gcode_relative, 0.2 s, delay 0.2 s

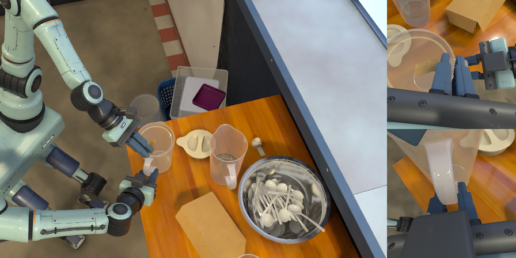R 428 133 68, -17 82 -54, 98 22 2, 22. L 416 150 173, 71 0 -71, -1 -100 0, 9. Camera 770 -187 1101, -25 43 -86, 87 49 -1

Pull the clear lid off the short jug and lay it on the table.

T1 G91 G1 X0.0 Y0.0 Z0.0 A0.0 B0.0 C0.0 S0.0
T2 G91 G1 X-2.3 Y2.4 Z9.5 A0.0 B0.0 C0.0 S0.0
